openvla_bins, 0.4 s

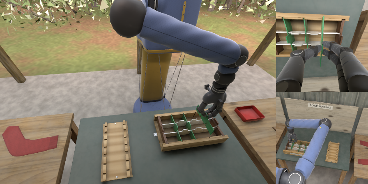R 393 125 748, 6 74 67, 99 -11 4, 0, tips 0 -11 176, 15 10 177, -15 10 177. Base. Camera 1605, 2 -70 -71

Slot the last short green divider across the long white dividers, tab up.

132 138 140 128 125 124 0 128 128 128 128 128 128 128 128 128 128 128 128
